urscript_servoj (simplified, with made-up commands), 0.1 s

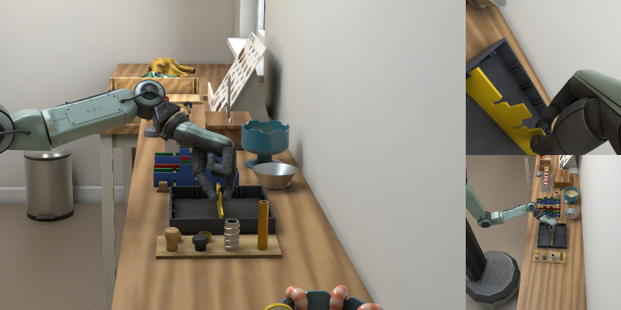R joints -23 4 99 -42 -67 17, 618 66 61, 18 -49 -86, 98 4 19, 0, tips 19 41 148, 22 67 150, 8 54 77, -14 51 68. Torso joints 774. Camera 660 -1510 591, -1 96 -27, 100 2 2
servoj([-0.3938, 0.0674, 1.7289, -0.7401, -1.1616, 0.2979])
rq_move(254)
set_thumb([0.019, 0.041, 0.148])
set_index([0.022, 0.067, 0.150])
set_middle([0.008, 0.054, 0.077])
set_ring([-0.014, 0.051, 0.068])
set_torso([0.774])

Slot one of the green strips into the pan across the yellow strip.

rq_move(243)
set_thumb([0.019, 0.039, 0.148])
set_index([0.021, 0.073, 0.150])
set_middle([0.008, 0.053, 0.086])
set_ring([-0.014, 0.048, 0.077])
